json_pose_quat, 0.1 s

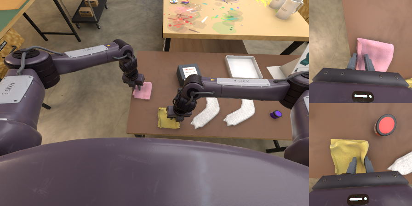R 360 -94 14, 7 7 -100, 11 -99 -6, 23. L 539 131 14, 4 -6 -100, -16 -99 5, 24. Base. Camera 118 3 658, 45 2 -89, 5 -100 0
{"right": {"position": [0.360, -0.094, 0.014], "rotation": [0.031, -0.997, -0.054, -0.034], "gripper": 0.023}, "left": {"position": [0.539, 0.131, 0.014], "rotation": [0.029, 0.996, -0.078, 0.024], "gripper": 0.024}, "base": [0.000, 0.000, 0.000]}

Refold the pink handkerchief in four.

{"right": {"position": [0.359, -0.095, 0.012], "rotation": [0.026, -0.998, -0.045, -0.034], "gripper": 0.018}, "left": {"position": [0.539, 0.131, 0.013], "rotation": [0.029, 0.996, -0.083, 0.023], "gripper": 0.019}}
